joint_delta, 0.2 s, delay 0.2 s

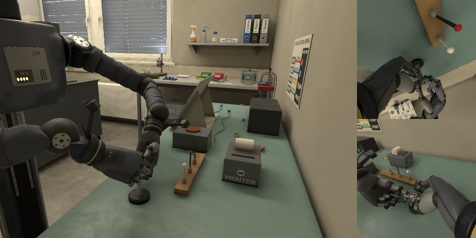R joints 50 39 -66 104 56 -42 58, 531 -15 933, -15 60 -78, 97 24 0, 19, tips 15 29 124, 23 63 125, 6 63 125, -10 43 56, -22 42 50. L joints 49 44 -71 99 94 -39 140, 525 22 930, 25 -97 0, 4 1 100, 5, tips 16 -36 124, 23 -58 125, 6 -56 124, -10 -40 64, -21 -39 57. Torso joints 734. Camera 853 -439 1244, -41 86 -29, 90 44 2

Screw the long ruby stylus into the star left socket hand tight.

R499499499498500501499485t501514496i499494498m500494497r500500500l501499500 L376504562588031616579495t500488496i499506498m500504499r500500495l500500496 T501
